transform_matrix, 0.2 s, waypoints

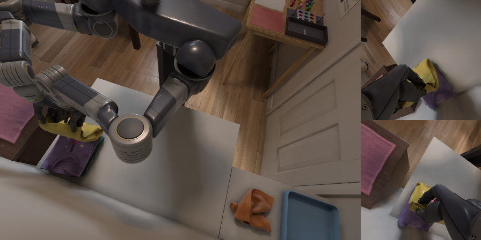R 494 -181 982, 69 9 -72, -70 -16 -70, 2, tips 15 39 124, 21 56 126, 4 56 125, -13 51 121, -27 52 109. L 445 -67 982, 70 13 -70, 63 34 70, 2, tips 15 -38 125, 21 -55 127, 3 -55 126, -12 -48 122, -27 -49 109. Base. Camera 420 368 1615, -37 -19 -91, -59 80 7
right matrix: 0.174 -0.701 0.692 0.494 -0.984 -0.157 0.089 -0.181 0.046 -0.696 -0.717 0.982; gripper: 0.002; thumb: 0.015 0.039 0.124; index: 0.021 0.056 0.126; middle: 0.004 0.056 0.125; ring: -0.013 0.051 0.121; little: -0.027 0.052 0.109
left matrix: -0.330 0.630 0.703 0.445 0.931 0.341 0.131 -0.067 -0.157 0.698 -0.699 0.982; gripper: 0.002; thumb: 0.015 -0.038 0.125; index: 0.021 -0.055 0.127; middle: 0.003 -0.055 0.126; ring: -0.012 -0.048 0.122; little: -0.027 -0.049 0.109
base: 0.000 0.000 0.000

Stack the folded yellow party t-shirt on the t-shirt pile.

right matrix: 0.173 -0.676 0.716 0.507 -0.984 -0.153 0.093 -0.177 0.047 -0.721 -0.692 0.971; gripper: 0.000; thumb: 0.016 0.054 0.118; index: 0.020 0.047 0.122; middle: 0.004 0.052 0.123; ring: -0.013 0.050 0.121
left matrix: -0.326 0.611 0.722 0.457 0.933 0.330 0.142 -0.062 -0.151 0.720 -0.678 0.971; gripper: 0.000; thumb: 0.017 -0.058 0.118; index: 0.020 -0.041 0.122; middle: 0.004 -0.048 0.123; ring: -0.013 -0.047 0.122; little: -0.027 -0.050 0.109
